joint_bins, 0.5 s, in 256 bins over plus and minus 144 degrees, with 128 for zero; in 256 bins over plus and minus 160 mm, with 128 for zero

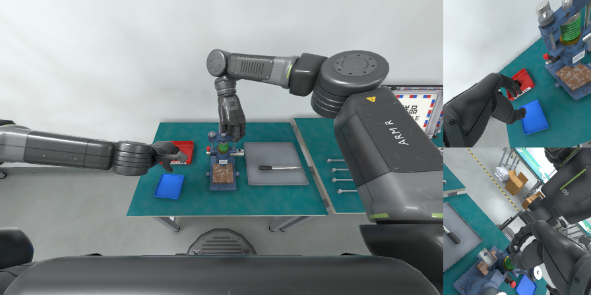R joints 100 6 -106 63 129 -111 -139, 430 -45 1055, -1 -1 -100, -96 -29 1, 19, tips 14 30 124, 23 64 125, 6 63 124, -10 40 63, -21 39 57. L joints 103 54 -122 140 38 -72 99, 359 186 971, 0 0 -100, -100 0 0, 32, tips 15 -23 124, 24 -70 125, 7 -70 125, -10 -40 66, -21 -39 59. Torso joints 359. Base. Head 0 52. Camera 70 3 1444, 61 0 -79, 0 -100 0

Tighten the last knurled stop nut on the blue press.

130 144 127 143 137 158 171 10 128 131 127 128 126 127 128 127 128 128 128 124 128 128 125 128 128 128 128 128 128 128 85 128 128 128 128 128 128 128 128 128 128 128 128 128 128 128 128 128 128 128 128 128
